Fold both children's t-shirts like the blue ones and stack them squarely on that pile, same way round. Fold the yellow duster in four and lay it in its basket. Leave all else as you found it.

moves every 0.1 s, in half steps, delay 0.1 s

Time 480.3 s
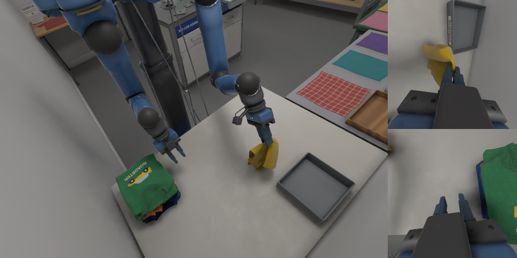C551 R453674347530593477423509437031e398647425 L540653343528583451535444425008e506647437

R508496497499494497500
R517492493498490495500
R524488488498484490500
R531484484498480487497
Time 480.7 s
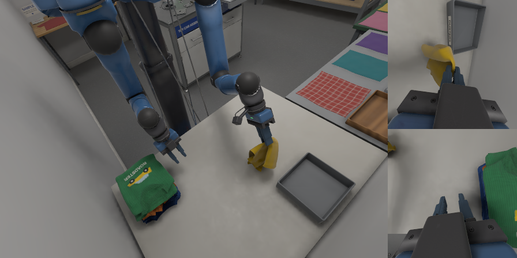C551 R455673346533592478426510434031e399647424 L540653343528583451535444425008e506647437

R536482483498478487500
R539482482498476487500
R538484484497474485500
R538484484497474485500
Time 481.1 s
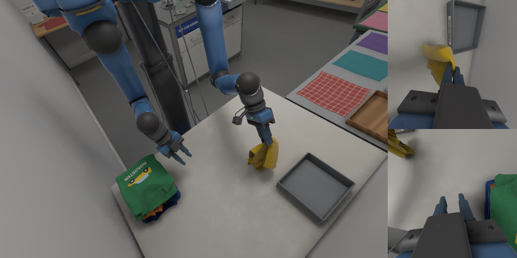C551 R462670342545588482439515422029e404649418 L540653343528583451535444425008e506647437

R538486484497474485500
R538488484497476485500
R537490485498476486500
R536492487498474486500
